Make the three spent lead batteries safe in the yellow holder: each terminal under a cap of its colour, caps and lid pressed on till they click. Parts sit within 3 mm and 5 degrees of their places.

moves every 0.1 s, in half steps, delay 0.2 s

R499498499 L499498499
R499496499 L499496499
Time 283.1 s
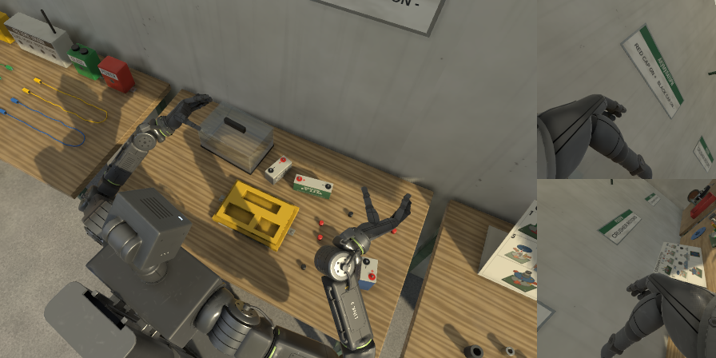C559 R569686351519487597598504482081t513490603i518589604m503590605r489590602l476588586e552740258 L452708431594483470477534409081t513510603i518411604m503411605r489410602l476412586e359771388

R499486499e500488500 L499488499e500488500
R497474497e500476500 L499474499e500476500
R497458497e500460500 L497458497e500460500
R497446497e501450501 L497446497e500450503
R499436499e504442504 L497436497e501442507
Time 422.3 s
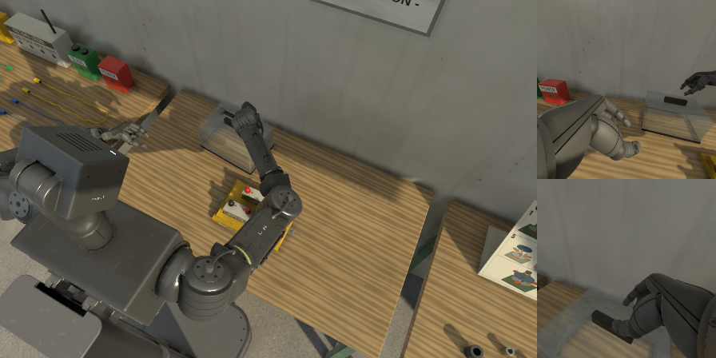C559 R475745457455585529548495588016t513520605i512559605m505536562r491534555l482533550e508709352 L402737427570571497497500400016t513481605i513441606m505463562r492466555l482467550e308697364

hold
Ri500501500
Rt500494501i501508502m499500507r500499503l501500501
Rt500483501i500517501m498510527r500500518l502496509
Rt500475499i502523499m498535540r498519541l500506530
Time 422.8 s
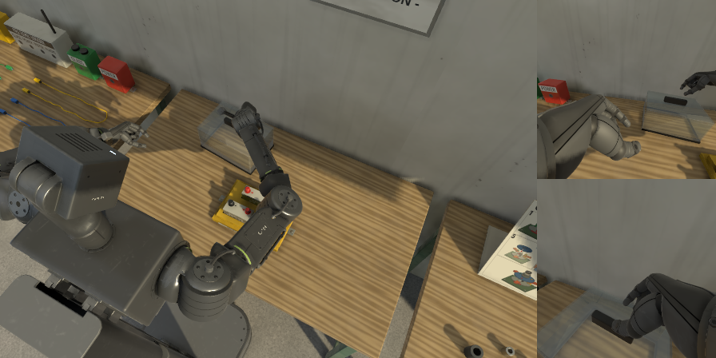C559 R475745457456585529548495588016t513519605i513560606m505536562r491534556l482533550e508709352 L402737427570571497497500400016t513481605i513441606m505463562r492466555l482467550e307697363

Rt500477497i502520497m498546532r498545542l496532539
Rt500485497i505513497m500539514r498554525l493552526
Ri504506499m501523502r500534506l495544506
Ri502502500m500511500r500517498
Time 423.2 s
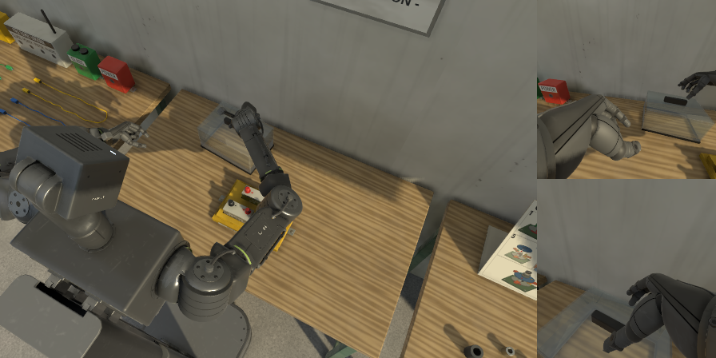C559 R475745457456585529548495588073t513494604i515585605m503573605r489563602l481550589e508709352 L402737427570571497496500400016t513481605i513441606m505463562r492466555l482467550e307697363

Rm500505500l500509496
Rr500504499
R501502497t500508501i500497501m500496500r500497500l500495502
R497520499t500514501i500492501m500491500r500490500l500490504
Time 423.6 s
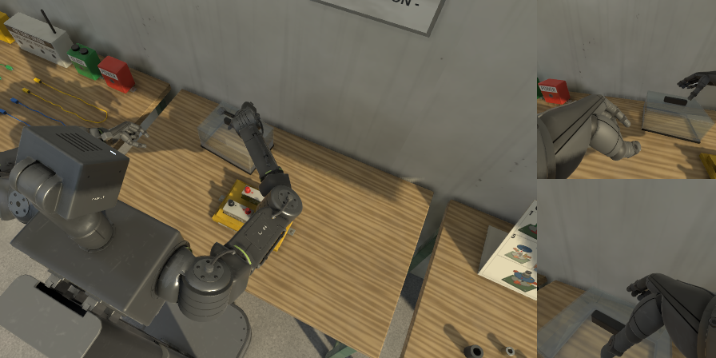C559 R475745457456585529548495588081t513489603i518589604m503589605r489589602l477583588e508709352 L402737427570571497497500400016t513481605i513441606m505463562r492466555l482467550e307697363

R492538503501500502500t500515501i500488501m500488500r500488500
R488550503t500513500i500488500m500488500r500488500l500491501
R487552506t500513500i500489500m500488500r500488500
R489546505t500507500i500489500m500488500r500488500l500495500
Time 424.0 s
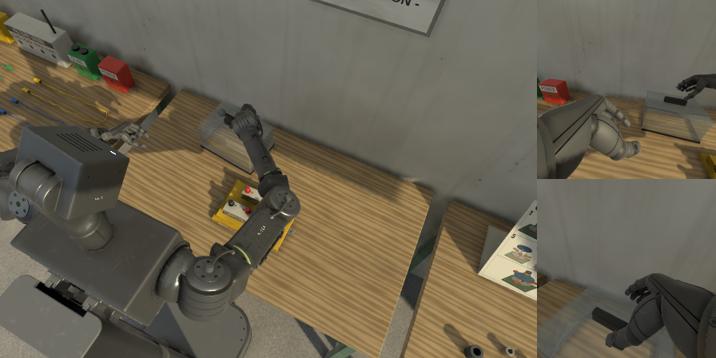C559 R474748458455584529548495588062t513504604i517578606m503579605r489578602l477575591e507710352 L402737427570571497497500400016t513481605i513441606m505463562r492466555l482467550e307697363

R490540504t500506500i500490500m500490500r500495500l500495500
R494524502t500504500i500496500m500495500r500495500
Rt500501500m500499500
Rt500506499i500496499m500498499r500497500
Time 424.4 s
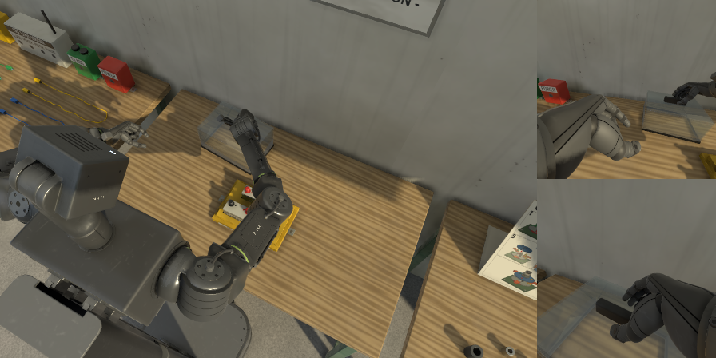C559 R472756459455584530548495588039t513514604i517565606m503565605r489567602l477567592e502712353 L402737427570571497497500400016t513481605i513441606m505463562r492466555l482467550e307697363

Rt500501500i500496500m500497500r500498500l500497500
Rt500506500i500492500m500492500r500493500l500492500
Rt500510500i500489500m500489500r500488500l500488500
Rt500511500i500489500m500489500r500488500l500489500
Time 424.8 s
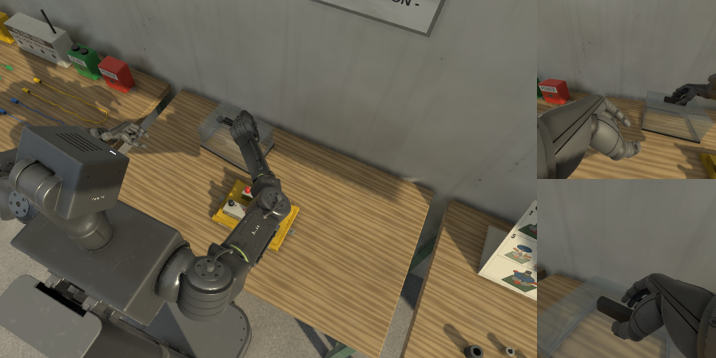C559 R472757459455584530548495588032t513517604i517561605m503562605r489563602l477563592e501713353 L402737427570571497497500400016t513481605i513441606m505463562r492466555l482467550e307697363

Rt500506500i500494500m500495500r500494500l500495500
Rt500500501i500499500m500496500r500496500l500498500
Rt501506498i500495498m500499499r500496500l500496500
R500500496t501513495i500492497m500498498
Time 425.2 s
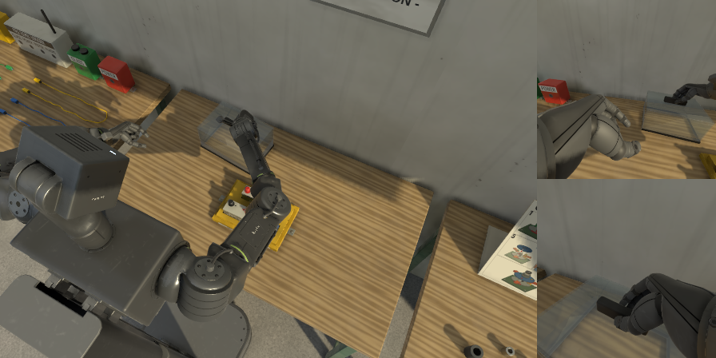C559 R472757460455584530548495588014t513526605i518552606m503552605r489552602l477552592e501713353 L402737427570571497496500400016t513481605i513441606m505463562r492466555l482467550e307697363

Rt502518493i500489496m500496498
hold
Rt501518493i499488496m500495498r500496499l500499500
hold
hold
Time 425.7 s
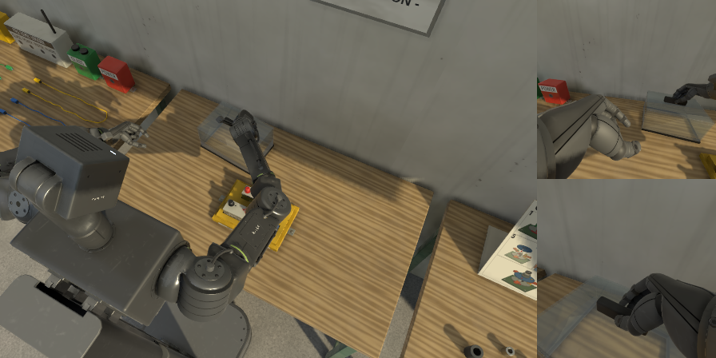C559 R472757460455584530548494588011t513527604i518551605m503551605r489550603l476548592e501713353 L402737427570571497496500400016t513481605i513441606m505463562r492466555l482467550e307697363

R500474493l501498500
R504448488498498501500
R509414470501496502500e554478484
R516398447e574476471
R522396419501496502500
R528406399500496500500
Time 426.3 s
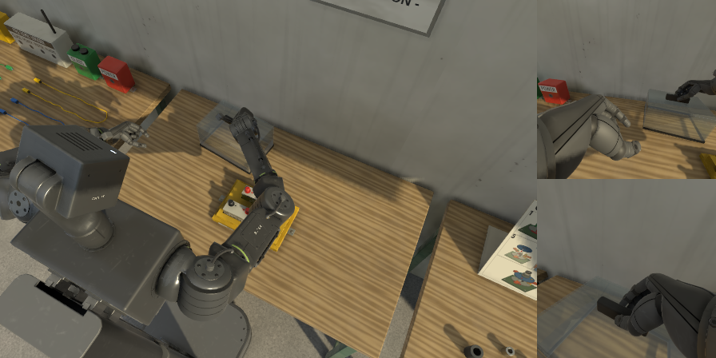C559 R472751458455584529547495588011t513527604i517551605m503550605r489549603l477547592e505712352 L402737427570571497496500400016t513481605i513441606m505463562r492466555l482467550e307697363

R531420385500494500500
R533432377500494500500
R532442372
R534446371498494501500e576482407
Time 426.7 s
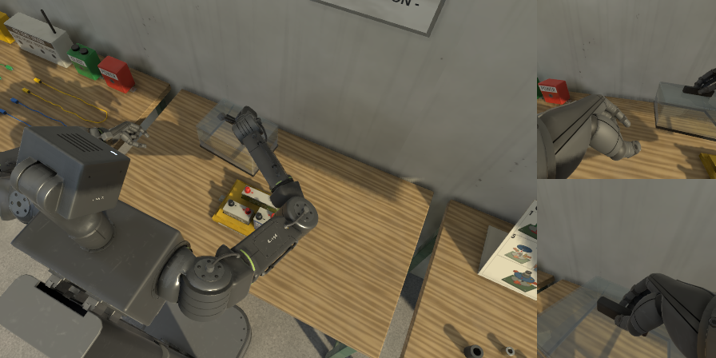C559 R476736444454584529546494589011t513527604i517551605m503550605r489549603l477547592e519709343 L402737427570571497496500400016t513481605i513441606m505463562r492466555l482467550e307697363

R536448370498494501500e572474404
R536450370498494501500e569470399
R535452369500494500500e563466394
R535452369500494500500m501497499r501497499l499500500e557460388
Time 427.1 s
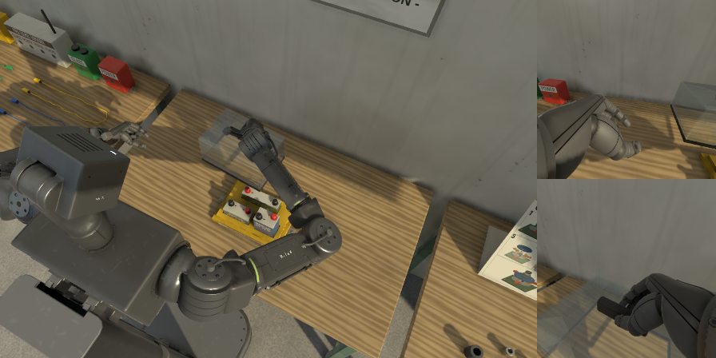C559 R481728424454584528543494590011t513527604i517551605m503550605r489549603l477547592e532707328 L402737427570571497496500400016t513481605i513441606m505463562r492466555l482467550e307697363

R535452369500494500500e551454379
R534458371498494501500e543448378
R528482385e532454380
R524510404498496501500
